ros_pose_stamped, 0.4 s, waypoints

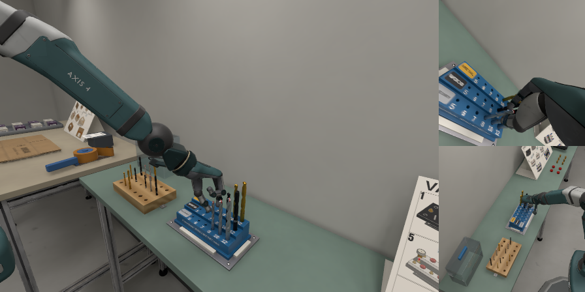R 448 -394 123, -6 -27 -96, 88 -47 8, 6, tips 15 31 124, 16 62 126, 7 43 71. Base. Camera 15 -613 460, 85 40 -33, 44 -90 2
pose: {position: {x: 0.4477, y: -0.3935, z: 0.1233}, orientation: {x: 0.851, y: 0.507, z: -0.094, w: 0.101}}
gripper: {position: 0.0064}
thumb: {thumb_x: 0.0150, thumb_y: 0.0312, thumb_z: 0.1244}
index: {index_x: 0.0155, index_y: 0.0622, index_z: 0.1256}
middle: {middle_x: 0.0067, middle_y: 0.0429, middle_z: 0.0706}
base: {forward: 0.0000, left: 0.0000, turn_left: 0.000}

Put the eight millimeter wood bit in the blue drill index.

pose: {position: {x: 0.4511, y: -0.3833, z: 0.1607}, orientation: {x: 0.847, y: 0.515, z: -0.092, w: 0.098}}
gripper: {position: 0.0060}
thumb: {thumb_x: 0.0150, thumb_y: 0.0314, thumb_z: 0.1248}
index: {index_x: 0.0156, index_y: 0.0619, index_z: 0.1260}
middle: {middle_x: 0.0058, middle_y: 0.0429, middle_z: 0.0726}
base: {forward: 0.0002, left: 0.0000, turn_left: 0.000}
